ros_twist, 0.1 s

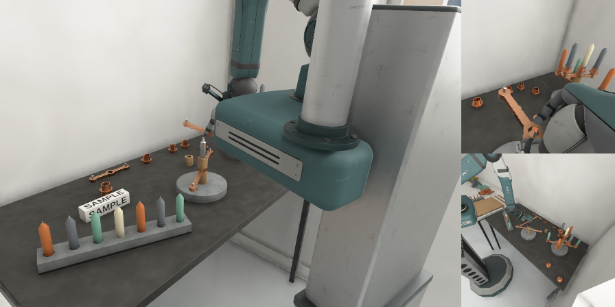R 551 -76 990, 35 34 -87, 70 -72 0, 14, tips 15 27 124, 15 66 125, 7 45 63. Base. Camera -275 479 1342, 72 -57 -40, -60 -80 7

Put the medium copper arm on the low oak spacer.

twist: {linear: {x: 0.000, y: 0.000, z: 0.000}, angular: {x: 0.00, y: 0.00, z: 0.00}}
gripper: {position: 0.000}
thumb: {thumb_x: 0.000, thumb_y: 0.000, thumb_z: 0.000}
index: {index_x: 0.000, index_y: 0.000, index_z: 0.000}
middle: {middle_x: 0.000, middle_y: 0.000, middle_z: 0.000}
cmd_vel: {linear: {x: 0.000, y: 0.000}, angular: {z: 0.00}}
